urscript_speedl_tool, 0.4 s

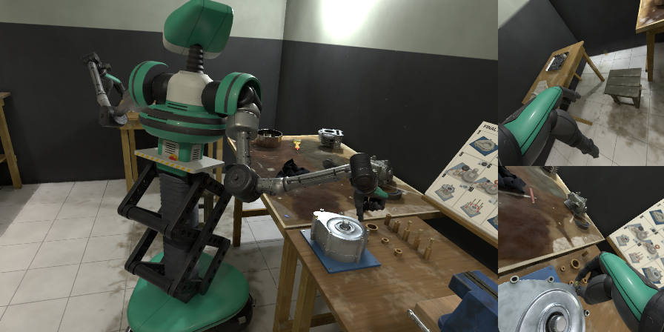R 366 479 796, 4 100 4, 69 -6 72, 0, tips 10 39 123, 19 57 125, 7 44 74, -10 41 66, -22 40 60. L -686 355 1649, 0 100 0, -50 0 -86, 96, tips 15 12 123, 21 -106 124, 4 -106 125, -13 -107 122, -28 -104 102. Base. Camera 581, 2 39 92, 100 -6 0

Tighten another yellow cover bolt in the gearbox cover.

speedl(in_tool([0.000, 0.000, 0.000, 0.00, 0.00, 0.00]), a=5) # right
rq_move(250) # right
set_thumb([-0.002, -0.025, 0.004]) # right
set_index([-0.004, 0.028, 0.007]) # right
set_middle([0.000, 0.000, 0.000]) # right
set_ring([0.000, 0.000, 0.000]) # right
set_little([0.000, 0.000, 0.000]) # right
speedl(in_tool([0.000, 0.000, 0.000, 0.00, 0.00, 0.00]), a=5) # left
rq_move(0) # left
set_thumb([0.000, 0.000, 0.000]) # left
set_index([0.000, 0.000, 0.000]) # left
set_middle([0.000, 0.000, 0.000]) # left
set_ring([0.000, 0.000, 0.000]) # left
set_little([0.000, 0.000, 0.000]) # left
set_base([0.000, 0.000, 0.000])
